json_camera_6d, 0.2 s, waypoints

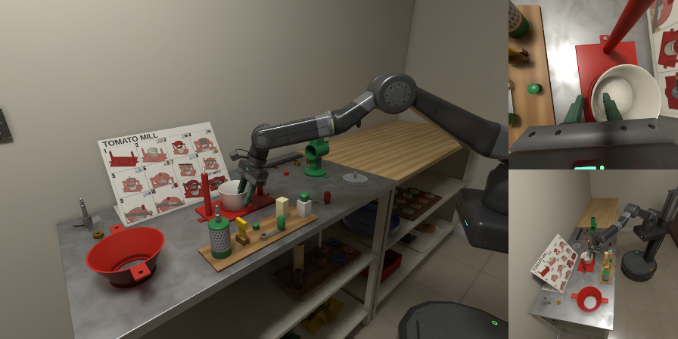R -37 97 913, -31 91 28, -57 -41 71, 36. Base. Camera 475, -4 -93 -36
{"arm": {"position": [-0.037, 0.097, 0.913], "rotation": [-0.759, -0.059, -0.649, -0.575, -0.409, 0.709], "gripper": 0.036}, "base": [0.000, 0.000, 0.000]}

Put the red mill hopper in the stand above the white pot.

{"arm": {"position": [-0.031, 0.079, 0.908], "rotation": [-0.759, -0.058, -0.649, -0.575, -0.408, 0.709], "gripper": 0.036}, "base": [0.000, 0.000, 0.000]}
